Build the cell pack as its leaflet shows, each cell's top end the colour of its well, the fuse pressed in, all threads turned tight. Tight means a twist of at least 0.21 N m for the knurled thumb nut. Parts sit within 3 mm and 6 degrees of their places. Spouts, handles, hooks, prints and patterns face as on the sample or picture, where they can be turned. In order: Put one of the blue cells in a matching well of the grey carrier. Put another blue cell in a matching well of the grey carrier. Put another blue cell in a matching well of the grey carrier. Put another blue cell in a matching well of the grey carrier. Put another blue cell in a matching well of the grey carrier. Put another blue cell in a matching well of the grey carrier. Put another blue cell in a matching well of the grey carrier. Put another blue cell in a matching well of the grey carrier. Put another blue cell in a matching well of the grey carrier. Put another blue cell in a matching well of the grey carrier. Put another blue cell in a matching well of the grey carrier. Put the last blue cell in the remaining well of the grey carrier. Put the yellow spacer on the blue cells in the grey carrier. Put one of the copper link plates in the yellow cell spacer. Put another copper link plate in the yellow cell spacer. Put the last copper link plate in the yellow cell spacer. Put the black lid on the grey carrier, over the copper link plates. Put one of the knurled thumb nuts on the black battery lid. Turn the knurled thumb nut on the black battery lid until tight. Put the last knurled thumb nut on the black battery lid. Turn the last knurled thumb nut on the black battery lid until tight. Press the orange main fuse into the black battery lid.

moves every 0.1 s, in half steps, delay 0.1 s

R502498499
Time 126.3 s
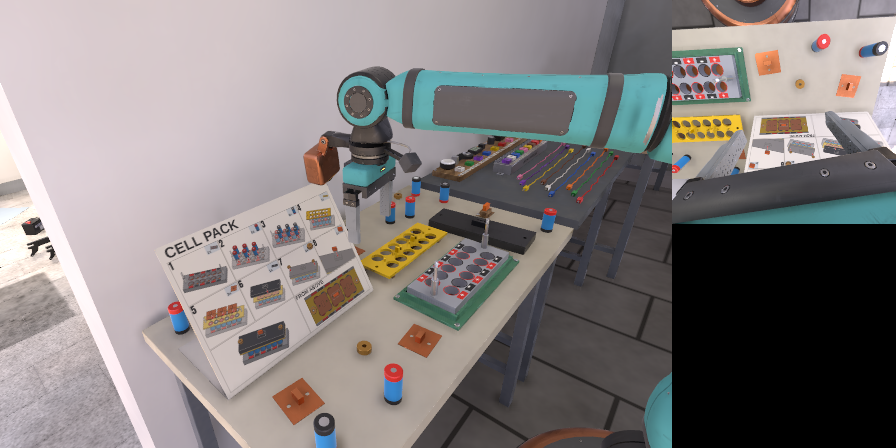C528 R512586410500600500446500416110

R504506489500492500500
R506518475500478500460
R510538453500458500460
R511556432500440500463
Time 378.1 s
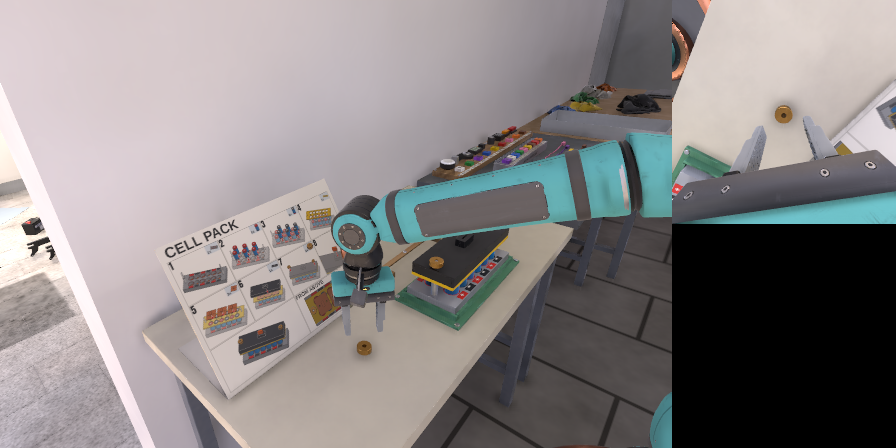C528 R506638397500600499401500487052

hold
hold
R502500499
R502516499
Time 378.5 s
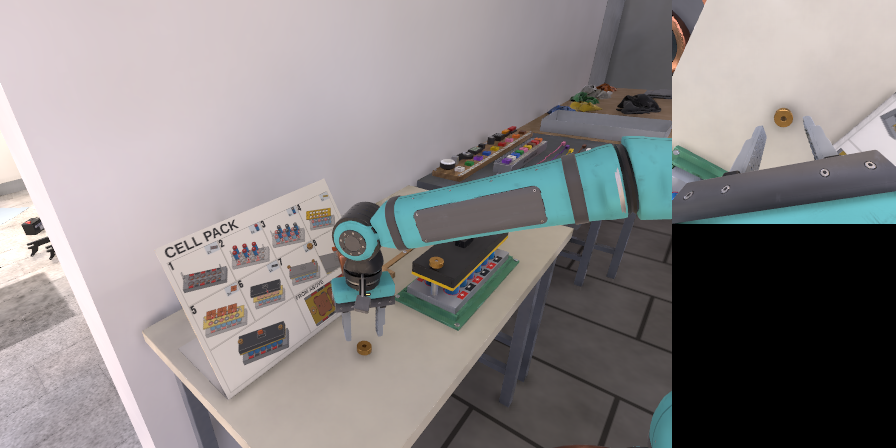C528 R507640396499600499401499483052

R502532499
R504544500
R504544500
R503536501
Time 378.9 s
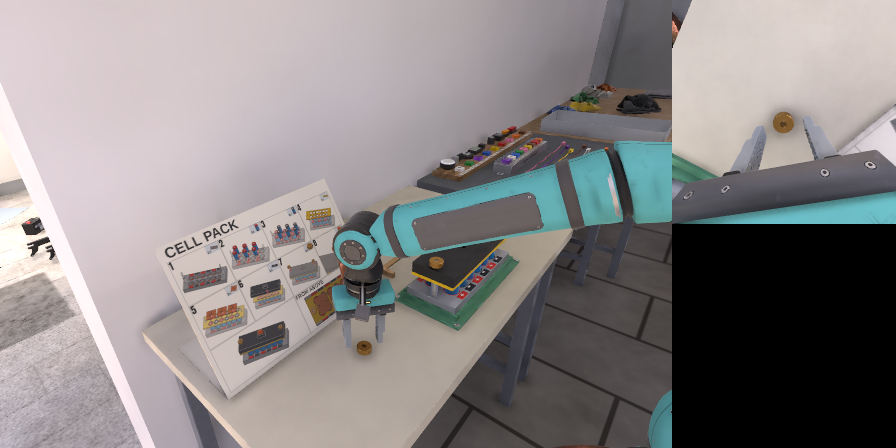C528 R507646396499600499401499483052

R502526499
R502514499
hold
hold
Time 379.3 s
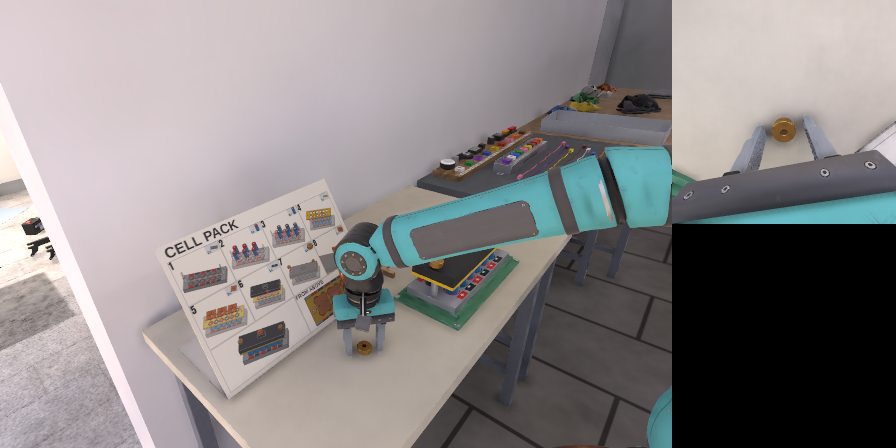C528 R507650396499600499401499483052

R502498499500500500460
R502498499500500500460
R502498499500500500460
hold
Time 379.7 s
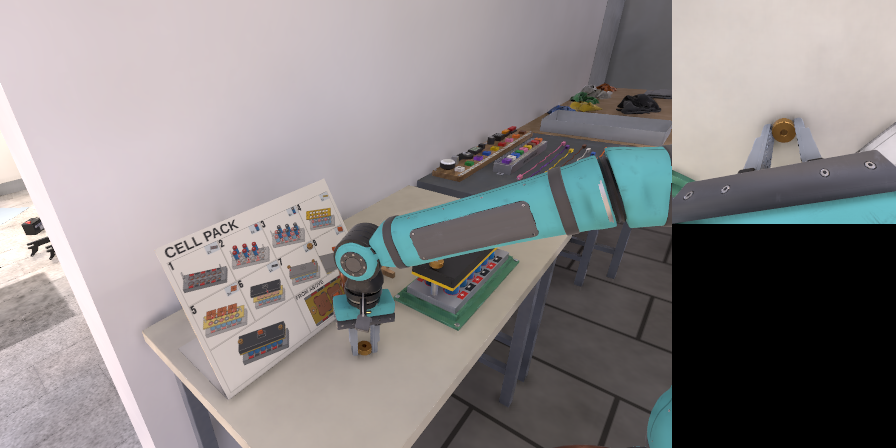C528 R507650396500600499401499483029

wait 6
R503474501500488500500
R505446502500472500500
R513410509500448500500
R523386520500432500500
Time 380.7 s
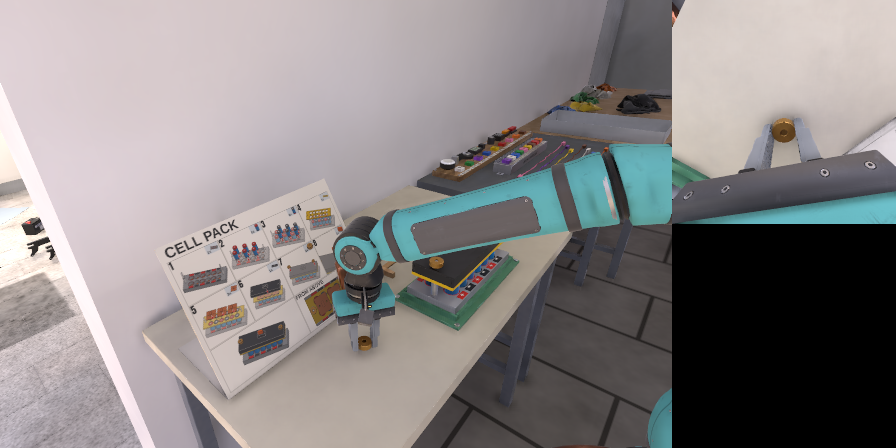C528 R507645397500600499403499474029

R537376535500420500500
R553380550500416500500
R569398564500414500500
R582412576500412500500
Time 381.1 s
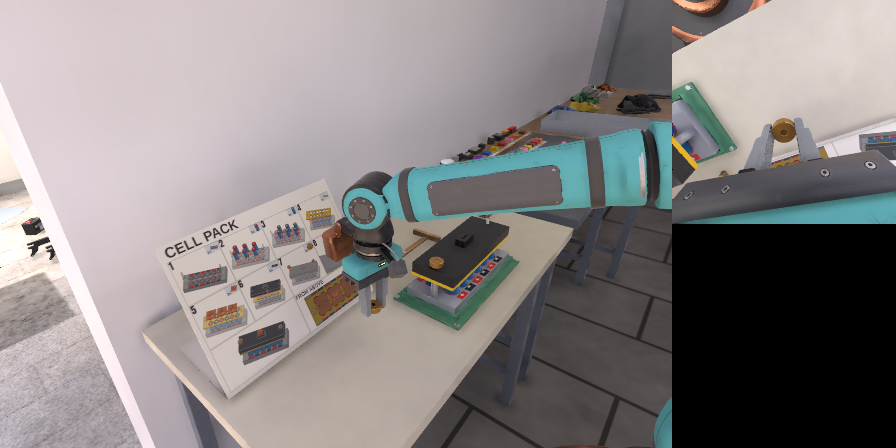C528 R513626403500600499425499434029

R590430583500412500500
R595444589502412499500
R600458594502414499500
R601468597502414499500
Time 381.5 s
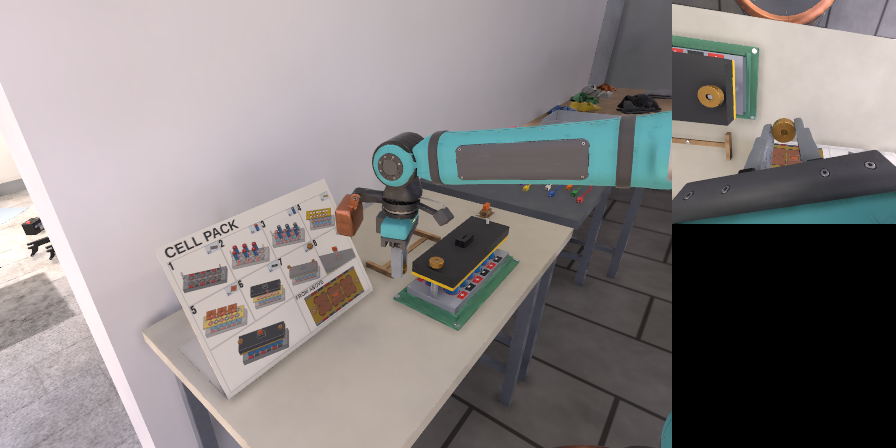C528 R530613419501600499474499403029

R603478596500412500500
R603486596500412500500
R604494598500412500500
R604498598502414499500
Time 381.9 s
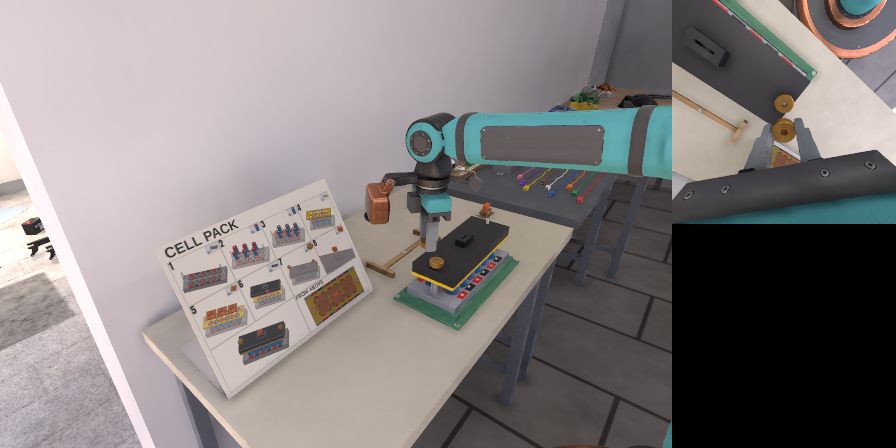C528 R546610433500600499519499402029

R604500598502412499500
R604500598502412499500
R602502599502412499500
R602504599502414499500
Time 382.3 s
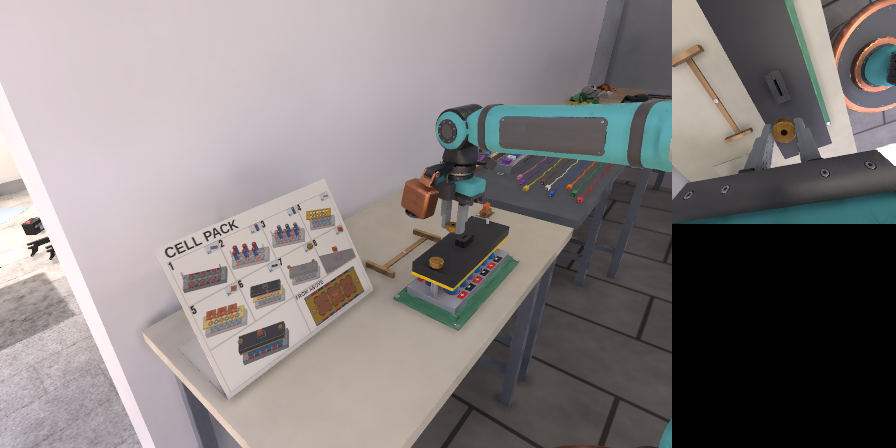C528 R566610452500600500570500429029

R602506599502414499500
R604508598501414497500
R600514595501414497500
R593518590501420497500
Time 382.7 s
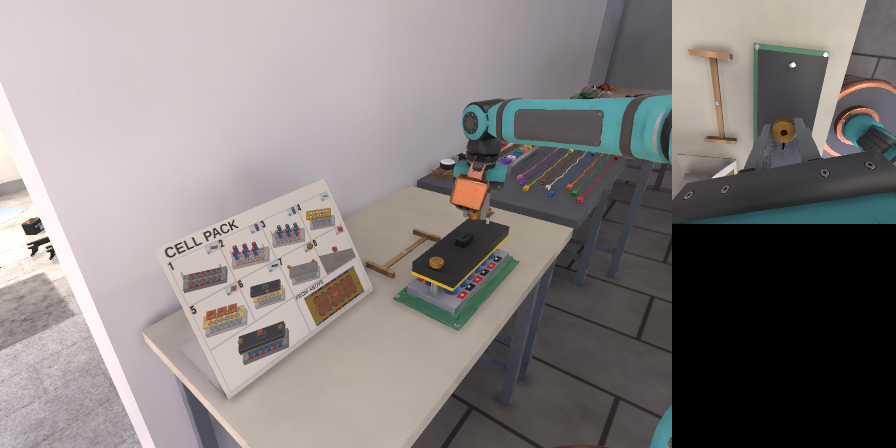C528 R583612468500600500596500472029

R571526568502436499500
R546528544502456499500
R521522521502476499500
R508512507
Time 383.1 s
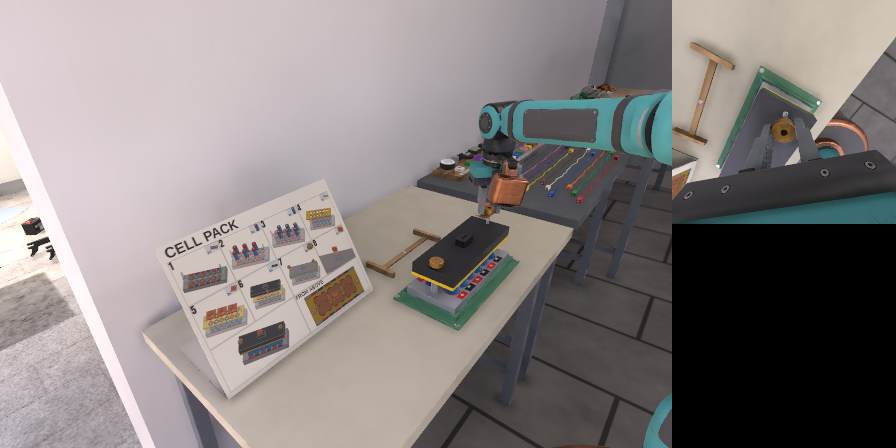C528 R593616478500600500600500501029

hold
hold
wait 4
R498498496
hold
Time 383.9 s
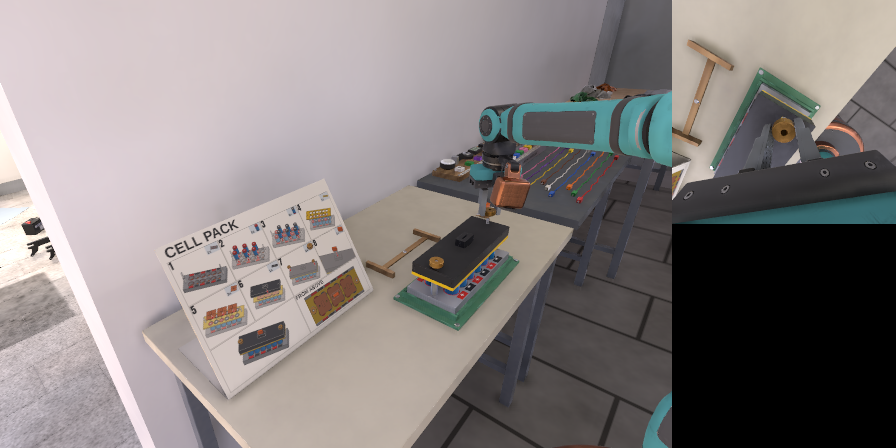C528 R593617478500600501600500504029

hold
R499496498
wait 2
R501504497
R501510497
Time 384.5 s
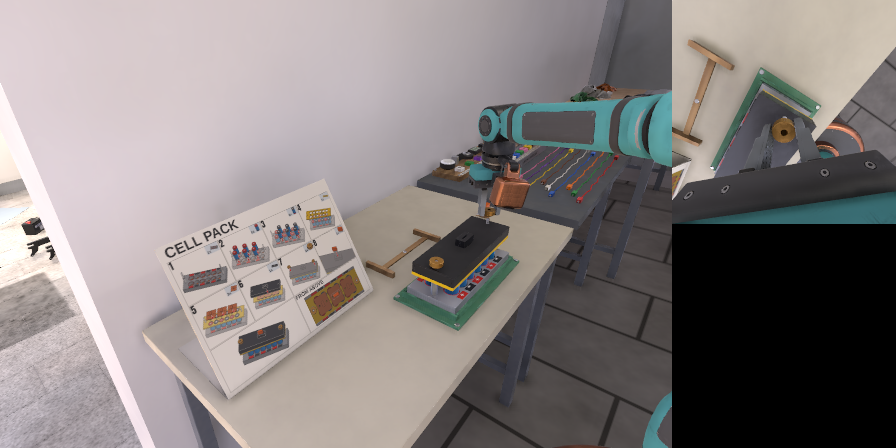C528 R593617478500600501600500504029

R499516498
R499516498
R499516498
R501514497
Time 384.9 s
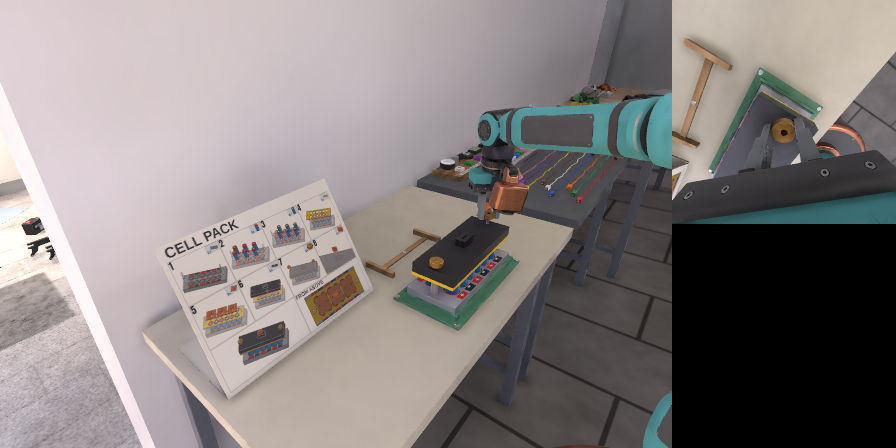C528 R593620478500600501600500504029

hold
hold
hold
R499500498500546500500
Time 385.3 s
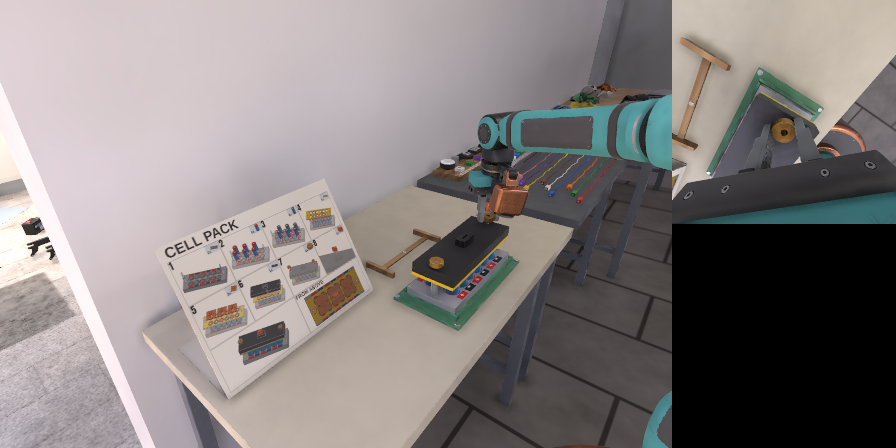C528 R593621478500600501600500504029

R501500497500592500500
R501500497500630500500
R501500497500640500500
R501500497500642500500
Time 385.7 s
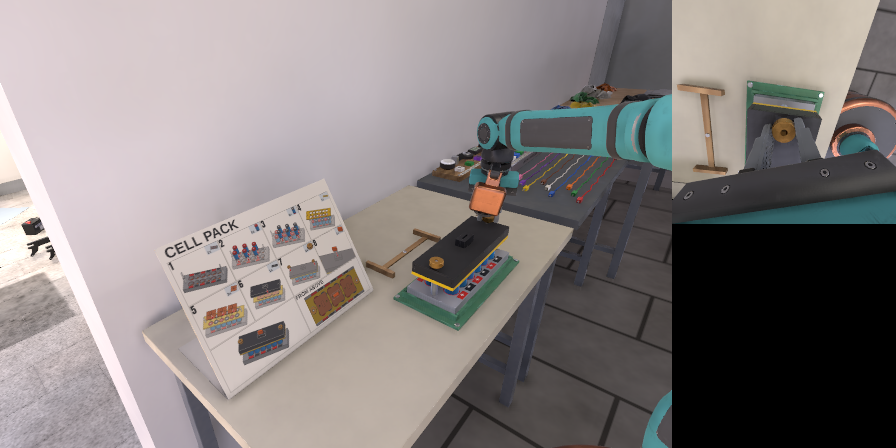C528 R593621478501600500584499445029

R499500498500644500500
R499500498500642500500
R499500498500642500500
R499500498500642500500
